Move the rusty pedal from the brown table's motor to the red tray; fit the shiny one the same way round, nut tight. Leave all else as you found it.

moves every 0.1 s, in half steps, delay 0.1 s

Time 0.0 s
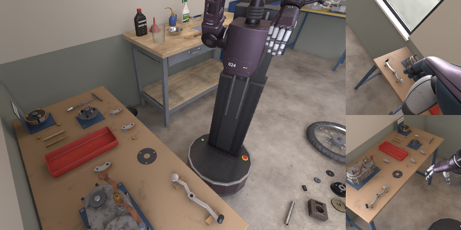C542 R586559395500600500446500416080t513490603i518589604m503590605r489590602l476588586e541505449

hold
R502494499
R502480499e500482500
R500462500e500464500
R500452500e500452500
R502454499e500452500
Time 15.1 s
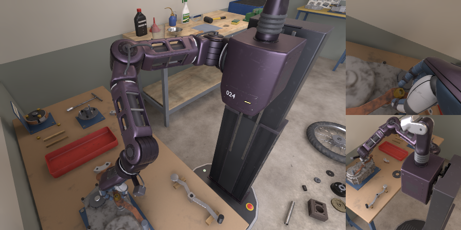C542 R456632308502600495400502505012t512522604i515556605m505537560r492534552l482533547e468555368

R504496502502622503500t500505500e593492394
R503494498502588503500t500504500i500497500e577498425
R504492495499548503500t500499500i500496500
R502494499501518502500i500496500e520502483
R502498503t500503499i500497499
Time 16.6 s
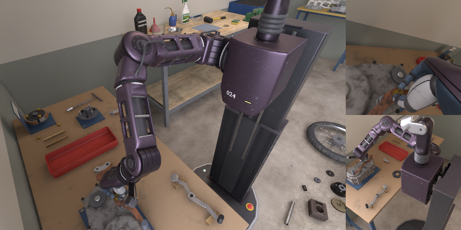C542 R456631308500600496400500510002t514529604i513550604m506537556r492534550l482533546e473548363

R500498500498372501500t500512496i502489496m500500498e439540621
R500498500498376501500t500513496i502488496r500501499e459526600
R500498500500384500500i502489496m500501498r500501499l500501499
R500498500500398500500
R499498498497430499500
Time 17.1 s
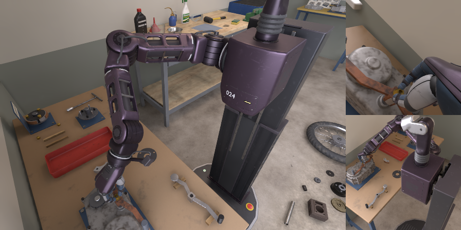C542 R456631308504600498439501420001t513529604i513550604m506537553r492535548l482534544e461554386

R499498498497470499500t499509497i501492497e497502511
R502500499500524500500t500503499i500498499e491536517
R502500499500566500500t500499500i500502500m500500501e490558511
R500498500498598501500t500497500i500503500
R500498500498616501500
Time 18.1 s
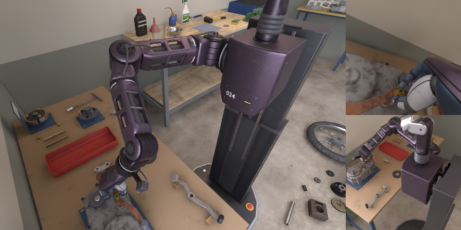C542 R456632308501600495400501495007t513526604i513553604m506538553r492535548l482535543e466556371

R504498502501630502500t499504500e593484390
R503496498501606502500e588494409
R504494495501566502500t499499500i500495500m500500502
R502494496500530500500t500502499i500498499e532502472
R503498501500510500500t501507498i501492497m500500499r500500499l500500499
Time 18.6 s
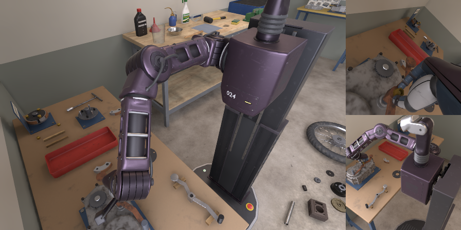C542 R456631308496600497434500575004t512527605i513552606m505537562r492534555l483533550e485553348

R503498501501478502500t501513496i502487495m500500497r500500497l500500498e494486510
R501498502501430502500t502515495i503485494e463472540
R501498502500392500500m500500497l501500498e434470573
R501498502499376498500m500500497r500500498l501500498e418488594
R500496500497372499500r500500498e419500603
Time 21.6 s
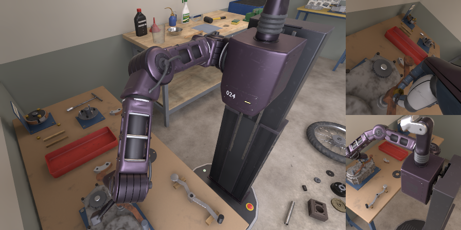C542 R456631308496600497434500575002t513529604i513550605m505537560r492534554l482533548e486552348

R501498502500376500500t500507498i501493498r500500498e418488597
R502498499497374499500t500509497i501491497m500500497r500500498l500500498e419502603
R502498499497374499500t500510496i502490496r500500498l500500498e422520613
R502498499497372499500t500512496i502489496m500500498r500500498e429532620
R502498499498372501500i502488496m500500498r500500498l500501498e440542619
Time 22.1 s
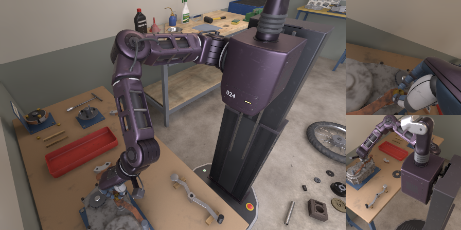C542 R456631308501600496401501489002t514529604i513550605m505537556r492533550l482533546e469550368

R500496500498376501500t501513496i502487496m500500498r500501498
R500498500500384500500i502487495
R502498499500398500500t500509497i501491497
R501498497497430499500t499502499i500497499m500500501r500499501e497490515
R499496498497462499500t500498500i500501500r500499501l500500501
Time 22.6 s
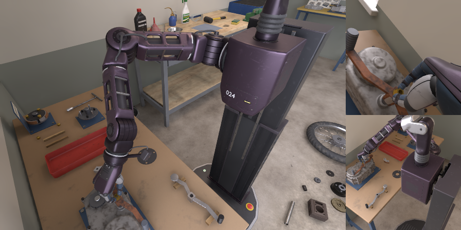C542 R456631308505600499454501411001t514529604i513550605m505537553r492534548l482534544e461553387

Rt500497500i500504500
hold
R502500499500500500500
hold
hold
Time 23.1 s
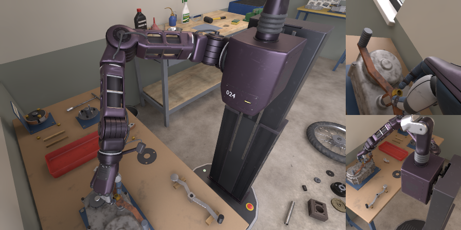C542 R456631308505600499469500405007t514525604i513554605m505537555r492533549l482534545e461552388

R503500501500506500500e497510506
R505500501500536500500e492534514
R505500501500570500500e490556515
R503498501501596502500m500500502r500500501l500499501
R502498499499612503500t499499500i499501500m500499504r500500503l500500501
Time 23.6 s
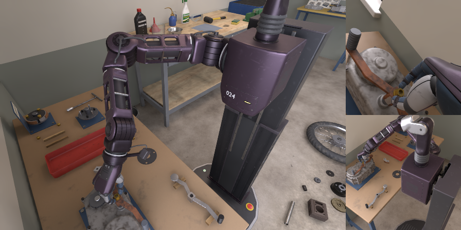C542 R456631308505600498443501418008t514525604i513554605m505537555r492533549l482534545e459557389

R503498498499622503500t499498500m500500504l500500501e524502421
R506500499500628500500m500500503l500500501e541474395
R506498499501626502500m500501503r500500502l500500501e559452380
R505498501503628501500m500500502l500500501e575450375
R503496501504628502500t500504500i501495500m500500503r499500503l501499504e582466387
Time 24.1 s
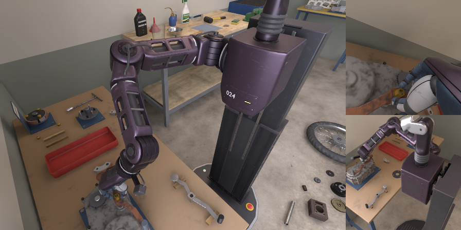C542 R456632308501600494400501503010t513523604i512555605m506537560r492533553l482534546e466557371

R503496501503630501500e594482387
R504496500501610502500i501495500e589492406
R504494495499570503500t500498500i500495500l500500501e566496438
R504494495500532500500t500502500i500497499
R503496498500510500500t501506498i501492497m500500499r500501499l500500499
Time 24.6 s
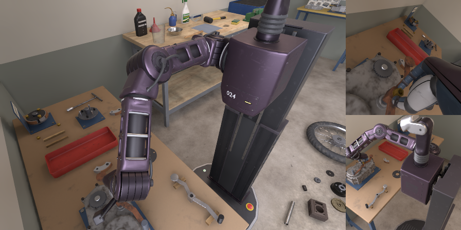C542 R456631308496600497435500576006t513525604i513551606m506537562r491533555l482533550e485552349

R503498501500482500500t501508498i502491497m500500497r500500498l500500498
R501498502500436500500t501509498i502489497r500500497e471470533
R501498502500396500500i502489497m500500497l501500498e443464566
R503498501500376500500t501510497i502488496m500500497r500500498l501501498e423482589
R502498499499372498500t501512496i502486495r500500498e418502601
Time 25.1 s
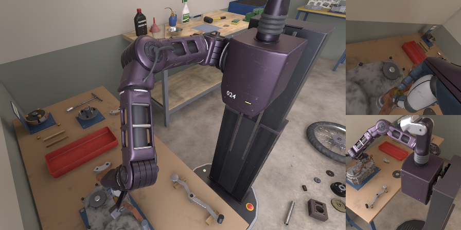C542 R456631308498600496409500542002t513528604i514549606m506537559r491533553l482533548e481548353

R503500498499372498500t500514495i502485494m500500497r500500498l500500498e417524616
R503498498497372499500i502484494r500500498l500500498e422544624
R502498499498374501500e438544620
R502498499498378501500t502513496m500500498r500501498l500501498
R502498499498384501500
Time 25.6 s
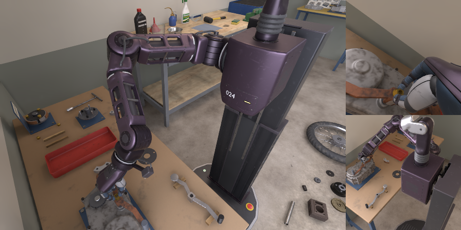C542 R456631308503600497418501442002t512529604i513549606m506537555r492533550l482534545e463554379

R502498499499396498500
R502498499499428498500m500501498r500501499l500501499e497490515
R502498499497466499500t501510497i502488496m500501499
R503500501500520500500t500504499i501496499m499500500e491534517
R503500501500564500500t500499500i500502500m500499501r500499501l500499501e490554515
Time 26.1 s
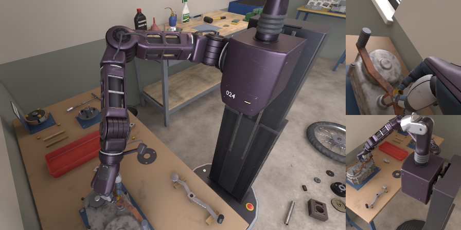C542 R456631308505600498466500406003t513528604i513549606m506538553r492535548l482535543e460553388

R503498501500596500500t500497500i499503500
R503498501498614501500t501495500i499505500
R503498498501624502500e524502421
R504500500501628502500t500499500e541474392
R504500500502630503500t500499500i500502500m500500502r500500501l501500501e560452377
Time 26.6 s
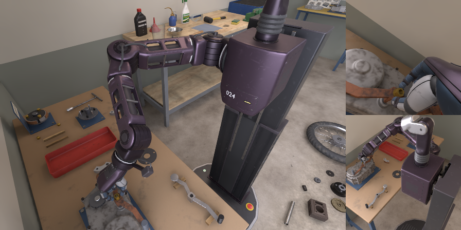C542 R456631308504600495408502461009t513524604i512555606m506537554r492534549l481534544e461561383

R503498501502630503500i500501499m500500503r500500502l501499503e575452375
R501496502502630503500t500505500i501492499m499500508r500500506l501499506e584466382
R501496502504632502500t500504500i501493499e595480389
R503494498501612502500t500504500i500495500e590494404
R504492495499572503500t500501500e566500434
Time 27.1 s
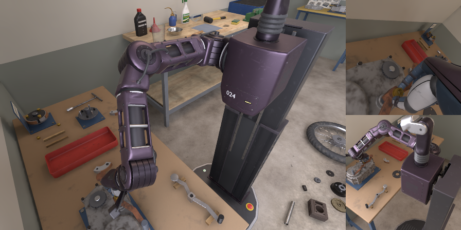C542 R456632308498600496421501561005t512526605i513551605m505536561r492534555l482533550e478552355

R502494496499534503500t501507498i501494498m500500499l500500499e535502468
R503496501t501507498i502491497m500500498r500500498l500500498
R503498501501482502500t501508498i502489497m500500497e493492509
R501498502501436502500t501508498i502489497r500500497l500500498e467474535
R501498502500396500500t500510497i501488496m500500497l500500498e444466563
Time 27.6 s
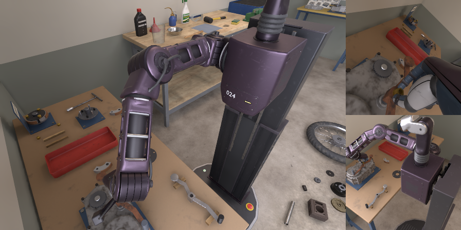C542 R456631308496600497431500572002t513529604i514550606m505537560r492534553l482533548e486552348

R501498502499376498500t501512496i502487495r500500498e424480588
R502498499499374498500t501514496i502486495m500500497r500500498l501501498e417502604
R502498499499372498500t501515495i503485494r500500498e415526617
R502498499498372501500e424538623
R502498499498374501500m500500498r500500498l500500498e438546620
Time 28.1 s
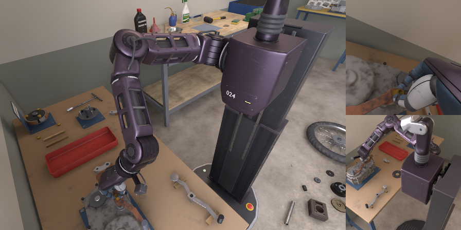C542 R456631308502600496402501480001t513529604i514550606m505537556r492534550l482534546e469549368

R502498499498376501500
R502498499499384498500
R502498499499394498500m500501498r500501499l500501499
R502498499497428499500
Rt503511497i501488496m500500499e497500511
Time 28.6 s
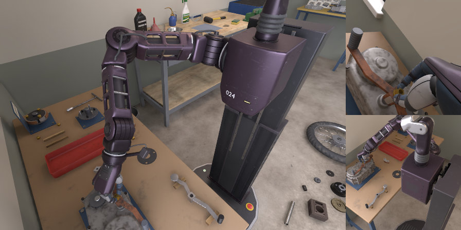C542 R456631308505600499459501409002t512529604i515549605m505538554r492534548l482534544e460553387

R503500501500520500500t501504499i500496499m500499501l500499500e491536519
R503500501502564499500t500499500i500501500r500499501e491554512
R502498499500596500500t500497500i500503500
R502498499499614503500t501495500i500505500
R503498498499624503500e524502421
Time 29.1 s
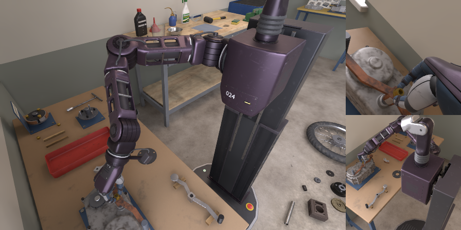C542 R456631308505600497430501428005t511527604i514552606m505537554r492533549l482534544e459559389

R504500500501628502500e541474395
R504500500501628502500i499501500m500500503r500500502l500500502e559452380
R503498501502630503500m500500505r500500503e575454375
R503496501502632503500t501505500i499494499m500500508r500500506l501499506e584470382
R504496502504630502500e592486388
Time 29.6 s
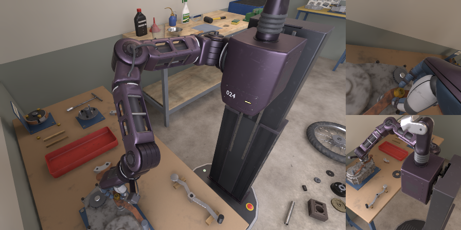C542 R456632308500600495403501523009t512524604i514555606m505537558r492533551l482534546e470554366

R504496500501612502500i500494500e591492405
R505494497499572503500t500501500i500499500m500500501l500500501e565498437
R502494496499534503500t501506498i501494498m500500499r500501499
Rt501506498i501493497m500500497r500500498l500500498
Rt500508498i501490497r500500497
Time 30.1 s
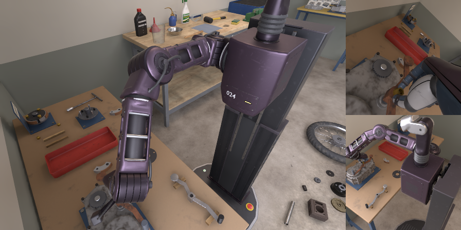C542 R456631308496600497437500578002t513529604i513551605m505537562r492534555l482533550e486552348

Rt500509498i501490497m500500497
Rt501510497i502490497m500500497r500500498l500500498
R503496501500494500500t501511496i502488496r500500498
R503498501500458500500t501512496i502487495m500500497r500500498l501500498e483476522
R501498502500414500500t502513496i502485495r500500498l501501498e457466549
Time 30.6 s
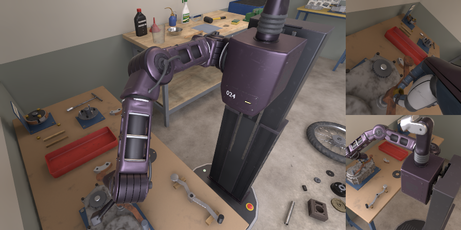C542 R456631308496600497435500576001t513530604i513550605m505537558r492533551l482533547e486552348

R501498502500384500500e433470579
R501498502499374498500t502514495m500500498r500501498l500501498e419492596
R502498499499372498500e417512608
R502498499497374499500e418536622
R502498499498372501500t500514495i503485494m500500498r499501499l500501499e430544622
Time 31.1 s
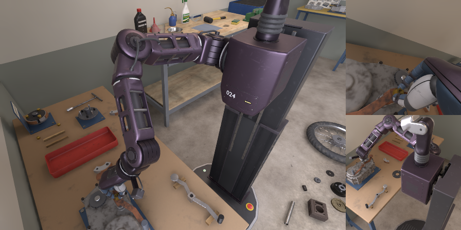C542 R456631308501600496400501490001t514530604i513550606m505537555r492534549l482534544e471548365

R500498500498376501500e449536611
R501498497498380501500
R502498499499388498500
R501498497497410499500m500501499r500501499l500501499
R501496497498444501500e499490510
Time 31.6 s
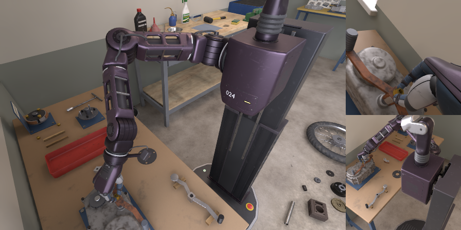C542 R456631308505600499453501412001t512530604i514550606m505537553r491535548l482535543e460554387

R503498498498492501500t501507498i500493498e494518510
R504500500500544500500t500501500i500501500m500499501r500499501l500499501e490546515
R503498501500582500500t500499500i500503500l500499501
R500498500500608500500t501496500i500504500
R502498499500622500500t501496500i500504500
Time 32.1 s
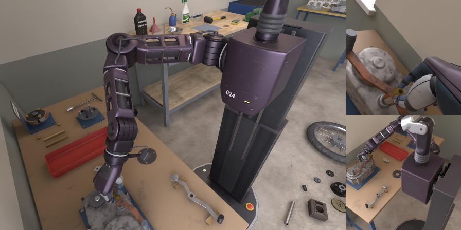C542 R456631308505600497438501422004t511527605i514552606m505537553r492535548l482535543e459558389

R506500499501628502500e532496407
R506500499502628503500i500502500m500500501e551464385
R504498500502630503500t500499500i499501500m500500504r500500503l500500501e570446374
R503496501502630503500t501505500i499495500m500500509r500499507l501498507e582454378
R501496502502632503500l501498506e588476386
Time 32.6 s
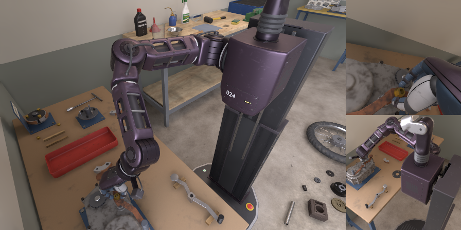C542 R456632308501600495401502513009t512524604i514556606m505537556r492534550l482535544e468555369

R501496502502624503500i500494500e594488396
R504494500502592503500t500501499i500497499e577498422
R504494495499552503500t501507498i501493498m500500499e548502456
R503496498t501508498i501491497m500500497r500500498l500501498
R503498501501502502500t501508498i502490497l500500498
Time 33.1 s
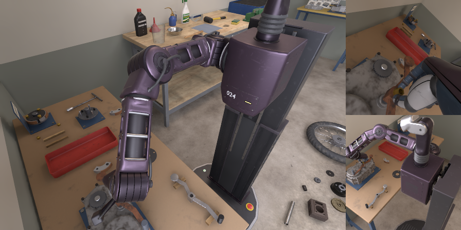C542 R456631308496600496436501577002t513529604i513551606m505537562r492534555l482533550e485552348

R501498502501460502500t501509497i502489496m500500497r500500497e484478521
R501498502501414502500t501510497i502488496m500500497l500500498e457466549
R501498502500382500500t501512496i502487495r500500498e431470580
R501498502499374498500t501513495i502487495m500500497r500500498l501501498e419492596
R502498499499374498500t501514495i502485495r500500498l501501498e417514608
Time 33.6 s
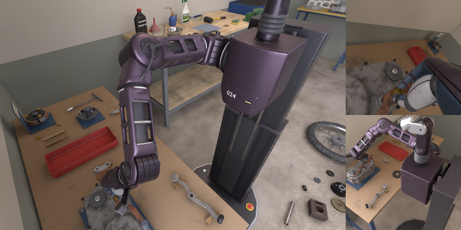C542 R456631308498600496405500531002t513529604i513550605m505537557r492534552l482533547e479548355

R502498499499374498500e418536622
R502496499498374501500t501514495m500500498r500500498l500500498e430544622
R500496500498374501500e447538615
R502498499498380501500
R502500499499386498500i503485494m500501498r500501499l500501499
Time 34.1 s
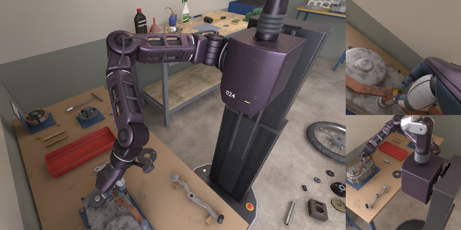C542 R456631308503600497425501434001t513529604i513550606m506537555r492534549l482534544e462554381

R502498499497410499500
R501496497497444499500
R502498499500494500500t501507498i501493498e495512512
R504498500502544499500t500501500i499500500m500499501r500499500l500499500e490548518
R503498501500582500500t500499500i499503500
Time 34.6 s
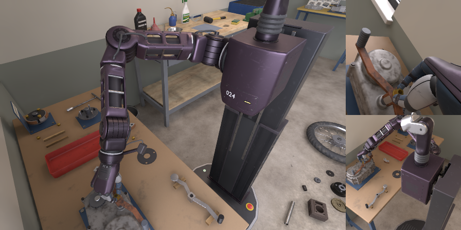C542 R456631308505600499463501407003t513528604i514550606m506538553r492534548l482535543e460553388

R502498499498608501500t501496500i499504500
R502498499499620503500t501495500i499505500m500500502r500500502l500500501
R504500500501626502500t501495500i499505499m500498503r500500503l500500501e532490407
R504500500501630502500t500498500i499502499m500499506r500499503l501499504e551460385
R503498501502630503500r500501504l500499503e570446374
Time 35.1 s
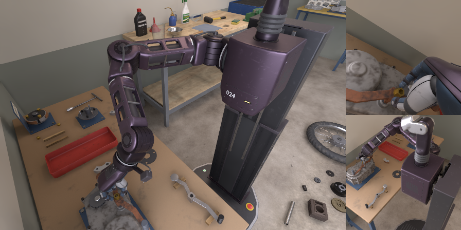C542 R456631308503600495404502471010t513523604i513556605m506536556r492533550l482534544e462560380

R503496501502630503500t500505500i501496500m500501505r500501505l500499505e580458379
R503496501502630503500e587478387
R503496501502626503500t500505500e598490390
R503494498501592502500t500504500i500496500e578498420
R504492495499552503500t500499500i500496500
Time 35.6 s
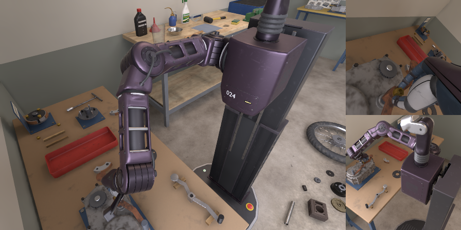C542 R456632308497600496426500568006t513526605i513553605m506537562r492534556l482532550e480552353

Rt500501500i499499500e519502482
R502498503501502502500t501506498i501493498m500500499r500500499
R501498502501460502500t501510497i502491497m500500497r500500497l501501498e485480518
R501500502500414500500t501512496i502489496e451472552
R501498502500382500500t501512496i502489496m500500497e432472577
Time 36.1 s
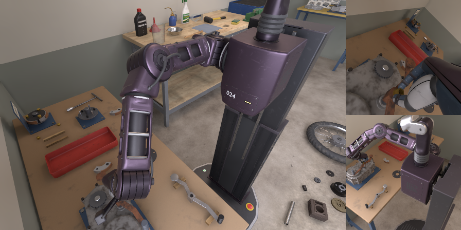C542 R456631308496600497425500566002t513529604i513551605m506537560r492534554l482533549e485551348

R501498502499374498500t501513496i502488496m500500497r500500498l500500498e421490595
R502498499500374500500t501514495i502487495r500500498e419512607
R502498499499374498500m500500497r500500498l500500498e417540623
R502498499497374499500r499500498l500500498e430542622
R500498500497374499500e447540612
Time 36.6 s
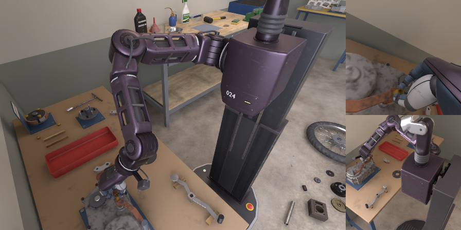C542 R456631308502600496405501470001t513530604i513550605m506537556r492534551l482533546e467550371

R500498500498380501500m500500498r500500498l500501498
R502498499500386500500
R501498497498412501500t500507498i501493498m500500499r500500499l500500499
R501496497497444499500t500499500i500499500m500500501r500500501l500499501
R501496497497474499500t500498500i500502500
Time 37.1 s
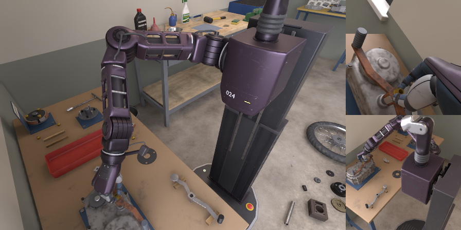C542 R456631308504600499463501407002t514529604i513550605m506537554r492534549l482534544e460553388

Rt500497500i500504500
hold
Ri500502500
hold
R503500501500506500500e497510506
R504502502502536499500e491534517
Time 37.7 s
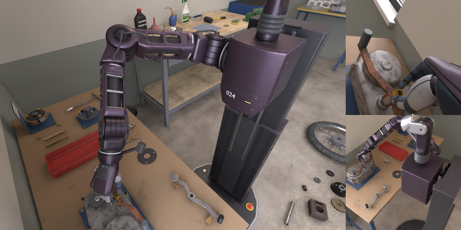C542 R456631308505600498469500405007t514526604i513554605m506537555r492534550l482533545e461552388

R504502502502570499500e490558511
R501498502501598502500t500499500m500500502r500500501l500500501
R502496499499612503500t499498500i499501500r500500502l501499502
R505498497499622503500l501499502e523502424
R506500499501626502500m499500502r500500502l501499502e541474395
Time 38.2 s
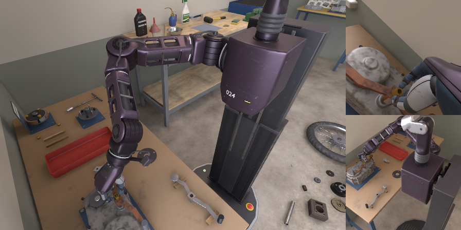C542 R456631308504600497423501436008t514525604i513554605m506537556r492534551l482533546e460560386

R504500500501626502500i500501500r500500502e559450380
R504498500502628503500l500500501e577448374
R503496501502630503500t500505500i501496500m500500505r500500503l500501502e583466384
R504496502503628501500i500496500l500501502e592482388
R504496500503610501500i500496500e591492405
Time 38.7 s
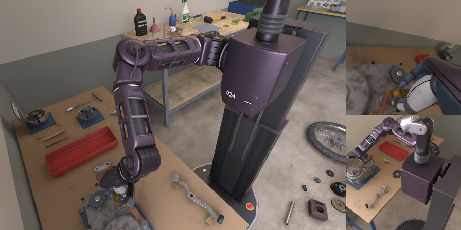C542 R456631308499600495406500534009t513524604i513555605m505537559r492534554l482532548e473553361

R504494495501572502500t500499500i500496500m500500501e567500436
R502494496498534501500t500499500i500496500
Rt500502500i500498500
R501498502500482500500t500508498i501493498m500500499r500500499l500500499
R502500499501436502500t501514496i502489496m500500497r500500497l500500498e474472531
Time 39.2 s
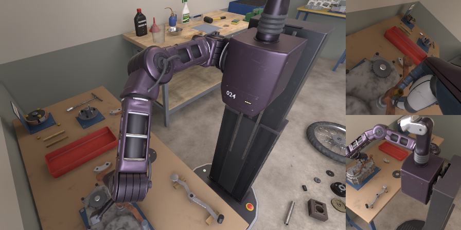C542 R456631308496600496437500578005t513526605i513551606m505537562r492534556l482533550e485552348

R503498501501396502500t501515495i502486495e448464561
R501498502499376498500i502487495m500500497l501500498e424480588
R501498502499374498500t501515495i502486494m500500497r500500498l501500498e419498603
R502498499499372498500t501514495r500500498e415526617
R502498499498372501500t501515495m500500497r500500498l500500498e422542624
